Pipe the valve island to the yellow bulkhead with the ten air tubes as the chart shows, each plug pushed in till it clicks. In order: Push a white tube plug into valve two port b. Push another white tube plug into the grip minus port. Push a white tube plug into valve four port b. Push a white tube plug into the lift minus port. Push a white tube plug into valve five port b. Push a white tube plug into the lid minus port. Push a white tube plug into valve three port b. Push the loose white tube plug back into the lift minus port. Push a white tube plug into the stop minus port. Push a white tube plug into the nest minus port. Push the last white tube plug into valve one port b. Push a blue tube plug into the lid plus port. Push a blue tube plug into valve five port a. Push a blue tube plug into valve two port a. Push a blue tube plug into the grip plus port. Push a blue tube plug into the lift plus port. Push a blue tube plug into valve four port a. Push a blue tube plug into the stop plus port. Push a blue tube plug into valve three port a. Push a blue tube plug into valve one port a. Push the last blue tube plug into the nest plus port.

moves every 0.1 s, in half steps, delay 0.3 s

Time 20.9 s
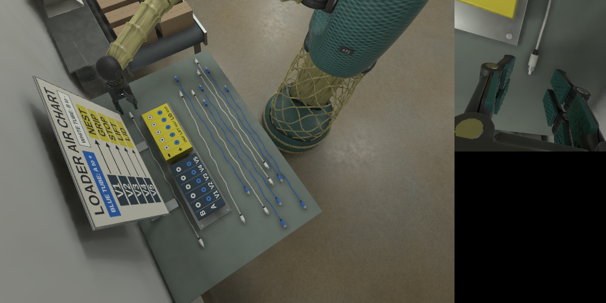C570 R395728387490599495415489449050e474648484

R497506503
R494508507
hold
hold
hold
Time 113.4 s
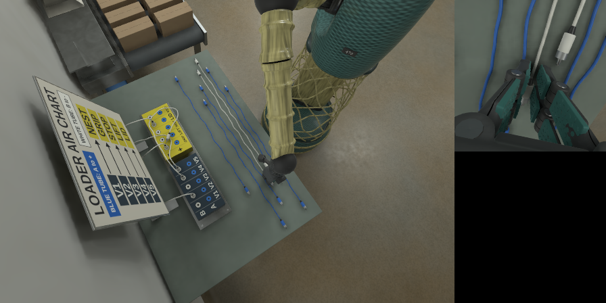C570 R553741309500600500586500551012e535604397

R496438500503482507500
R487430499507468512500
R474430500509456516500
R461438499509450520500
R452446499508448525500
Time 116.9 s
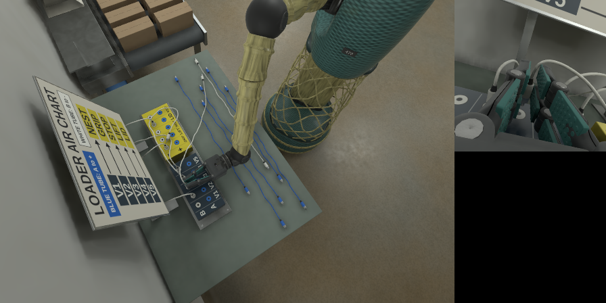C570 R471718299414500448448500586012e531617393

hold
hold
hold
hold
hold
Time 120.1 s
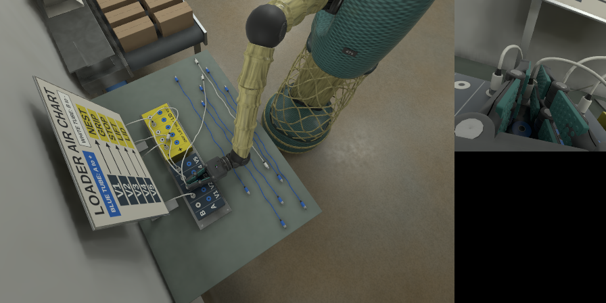C570 R471724299414498449449500586012e531623390

R500500500
hold
hold
R500502500500500500510
R500502500500500500509
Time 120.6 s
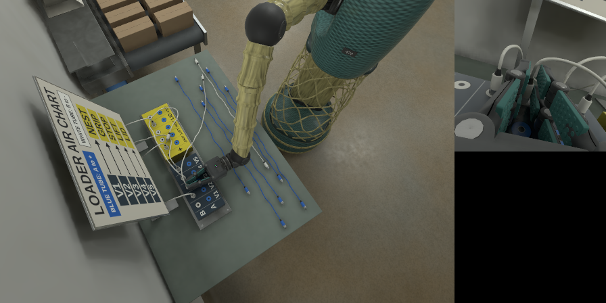C570 R471724299414500449449500586012e531622391

hold
hold
R506496504
R516492508
R531482517
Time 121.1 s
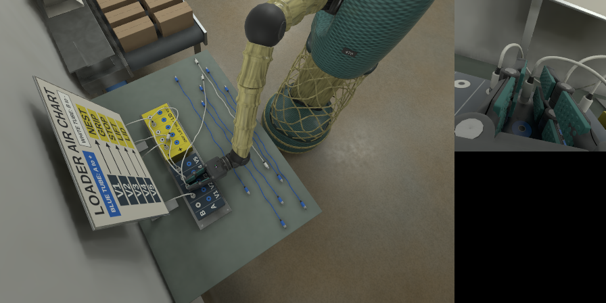C570 R471724299414500449449500586021e530622391

R544466527
R553442532500500500513e520434517
R552412530e527412528
R541400526506502489500e516392554
R527406523515502468500e497380586
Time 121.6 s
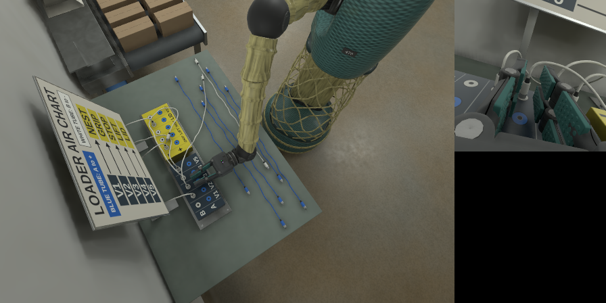C570 R479719304414500448448500586021e532617393

R505418528520506455500e485386604
R486432534520514450500
R473452540518524449500
R463470542515532453500
R455486543511540459500
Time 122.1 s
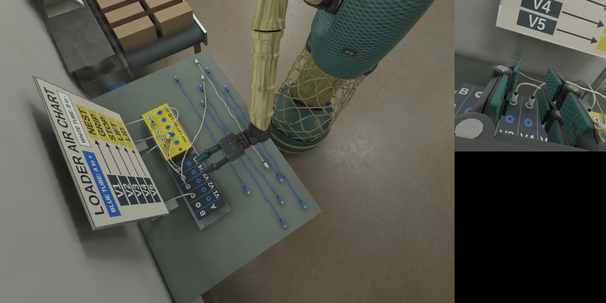C570 R486695312416526453452503587034e534588410

R454498539508546462500
R455504537504550468500
R456506536501552471500
R456508536500554474500
R458506535497554477500
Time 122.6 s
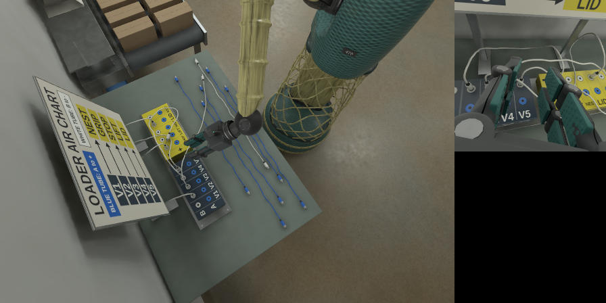C570 R475690323423562485486507599034e527580426

R460506534494554481500
R461506532495556483500
R463506531494556485500
R463506531493556488500
R463506531491556489500
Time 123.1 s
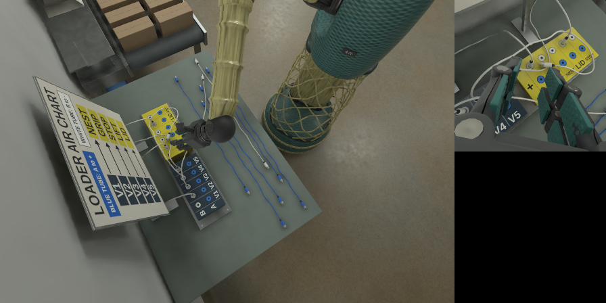C570 R463692333441578518539508592034e518588426

R463506531489556489500
R463512531489556489500
R462514529490556491500
R463520531490556491500
R466526527488556492500
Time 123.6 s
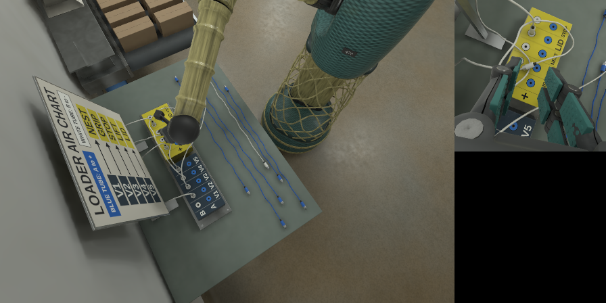C570 R452694342467587536581507558034e511599425

R474536522489554494500
R486548513491550495500
R495550504492542497500
R501546502494534496500
R503534501495522498500
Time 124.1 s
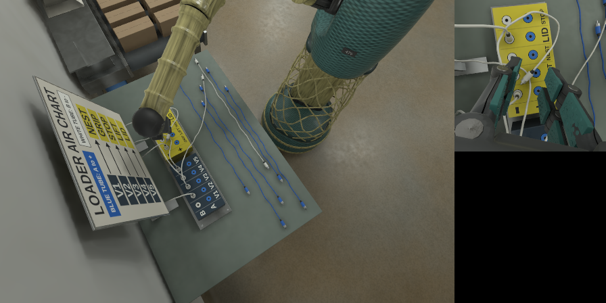C570 R444702349495593537600503508034e503610427

R503524501497512499500
R502512499
R502504499500502500500
hold
hold
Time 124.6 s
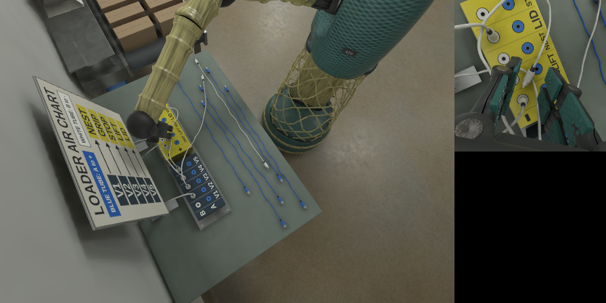C570 R443712349505594534599500484034e499618427

hold
hold
hold
R504498500
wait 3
R502508504500500500488
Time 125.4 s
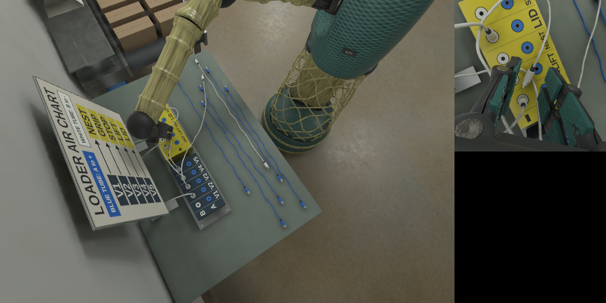C570 R443713349506594533599500484034e499619427

R503518507500502500500
R503532512498506501500
R504540514498510501500
R504536514
R504528509
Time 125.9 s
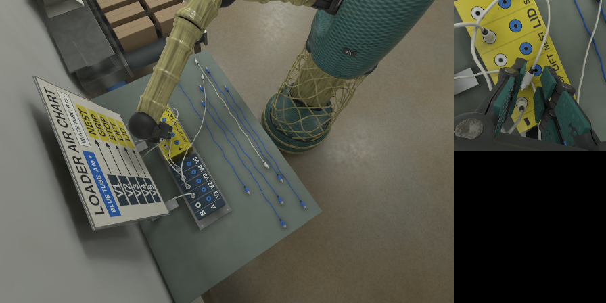C570 R444716350506594533598500482022e499619427

R502518506
R502510506
R502506504
hold
hold
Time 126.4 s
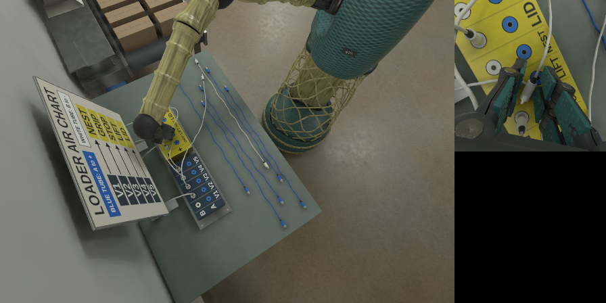C570 R444724353507594533598500479022e497622429

R502498499500500500478
hold
hold
hold
hold
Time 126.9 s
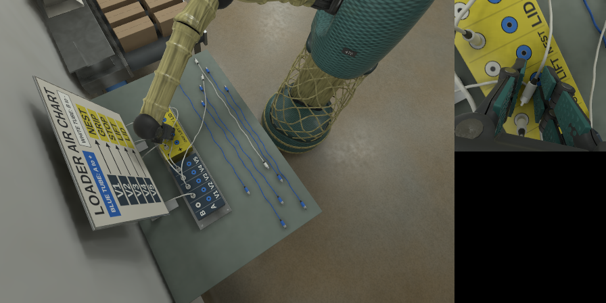C570 R444724353507594532598500479018e496622429

hold
R502486499
R502472499
R503448501
R501430502501498502500
R499424503503484507500
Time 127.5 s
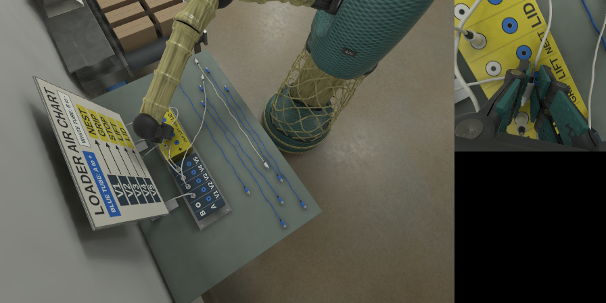C570 R444723353507594532598500479012e496621429

R496428506508466514500
R493436509512456519500
R492446512514450522500
R488454518516448522500
R486458523516448522500
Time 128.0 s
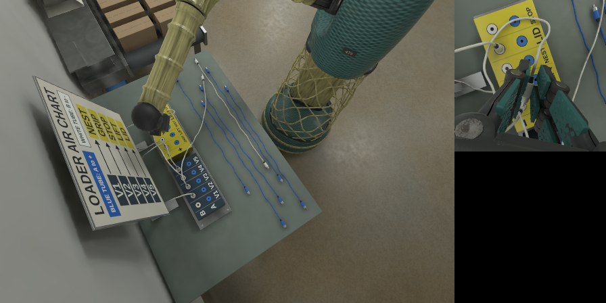C570 R443705354494593536600508496012e500610432

R483464527514450522500e527440523
R482468529515450524500
R480472530516450523500
R479476533516450522500
R476482536516450523500
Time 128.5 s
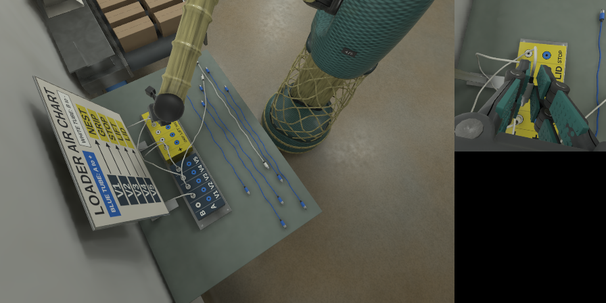C570 R439694360457583536586525545012e507594437

R476486536515450524500
R478488535515450524500
R478490535515452526500
R476490536516452528500
R474492535514452529500
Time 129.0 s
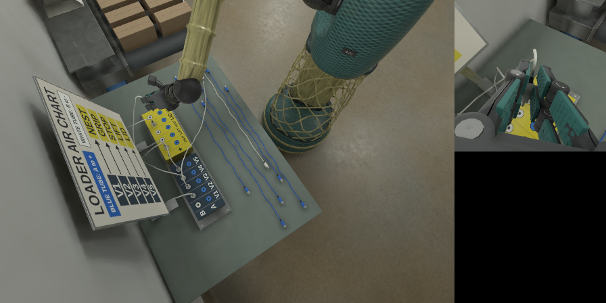C570 R432689369427565518548531582012e512581447

R473494533512456529500
R472496531512460529500
R469500528512460529500e459520563
R467502525509462531500e434544591
R463502524506464534500e426560598
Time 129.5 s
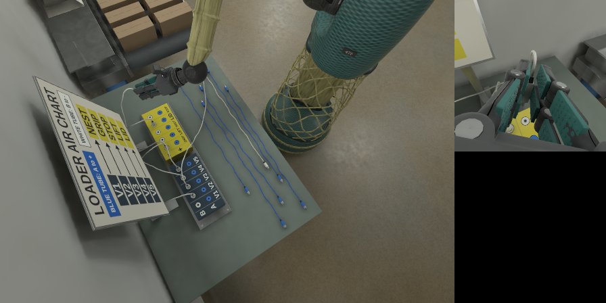C570 R425687379410542489500524597012e514574458

R459506522506464539500e425576601
R453508518504466542500e433580583
R446512516504470540500e446576553
R429524511501478528500e455570523
R414536508500490515500e460570508
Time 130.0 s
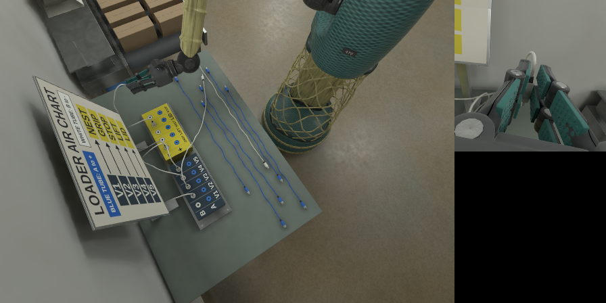C570 R415688385410516460461509592012e498586480

R417536505500496506500e460576523
R434528502e461580547
R456514503e471562540
R475506502e485538526
Re492520512
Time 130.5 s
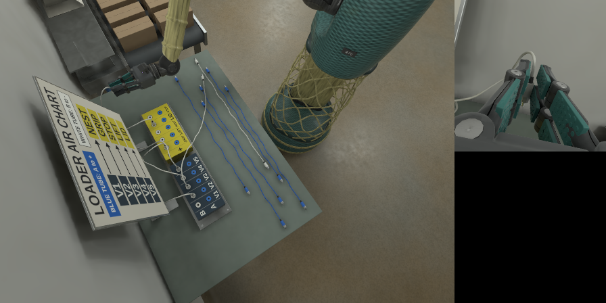C570 R395696387414501448448499586012e486606488

hold
hold
hold
hold
R504498498
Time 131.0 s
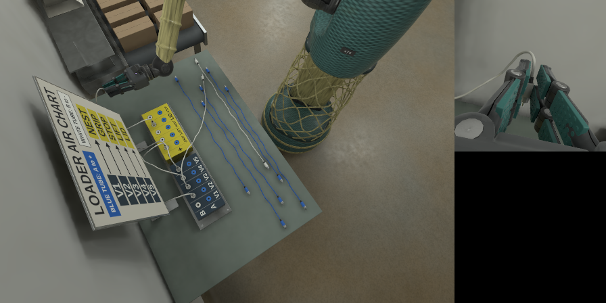C570 R390698388414501448448500586012e482614494

hold
R502500499
hold
hold
hold
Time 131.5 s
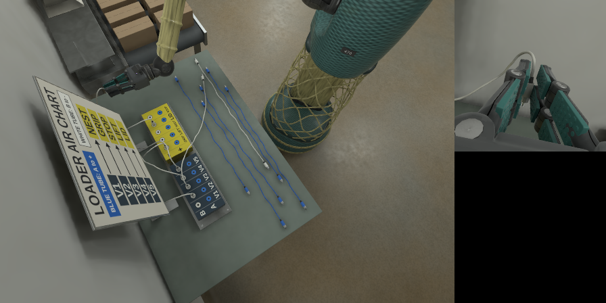C570 R391697387414500448448500586012e482614494

R508504499
R526502489
R548498480
R566498470e504490479
R574498460e505488465
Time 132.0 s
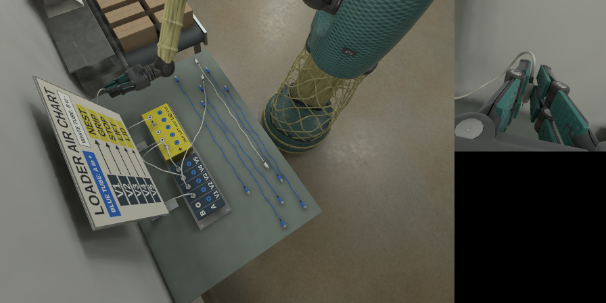C570 R392698387414501448448500586012e482615494

R577500450e505490456
R571500442e504496448
R562502437e504500442
R554504434e505502439
R550506433e506506437
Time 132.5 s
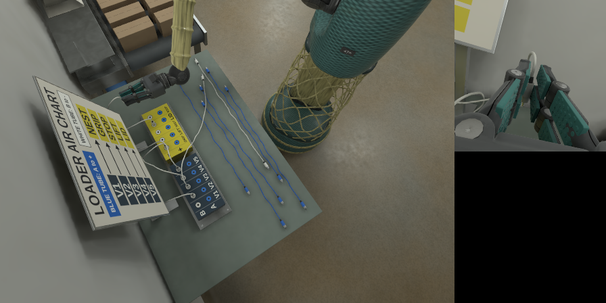C570 R409699377414500449449500586012e484611487

R552510443e509502440
R559516454e511500443
R573512463e510500452
R583512471e510500457
R581522481e508508458
